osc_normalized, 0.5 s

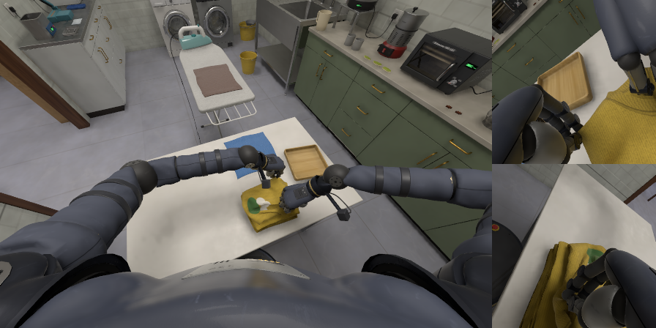R 316 -169 126, 2 -3 -100, -18 98 -4, 0, tips 15 51 120, 22 55 125, 4 54 125, -13 51 122, -28 52 109. L 454 -118 126, 2 -6 -100, -38 92 -6, 0, tips 14 -48 121, 21 -59 126, 4 -51 123, -13 -50 122, -28 -52 109. Base. Head 0 57. Camera 120 0 742, 54 0 -84, 0 -100 0

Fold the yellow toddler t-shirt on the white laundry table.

[-0.005, 0.002, 0.038, -0.014, -0.002, 0.001, 1.00, 0.000, 0.000, 0.000, 0.001, -0.009, 0.000, 0.001, -0.009, -0.002, 0.000, -0.006, 0.000, 0.000, -0.006, 0.000, 0.004, 0.004, 0.032, 0.000, 0.000, 0.000, 0.99, 0.000, 0.000, 0.000, 0.000, 0.000, 0.000, 0.000, 0.000, 0.000, 0.000, 0.000, 0.000, 0.000, 0.000, 0.000, 0.000, 0.000, 0.000, 0.000, 0.000]
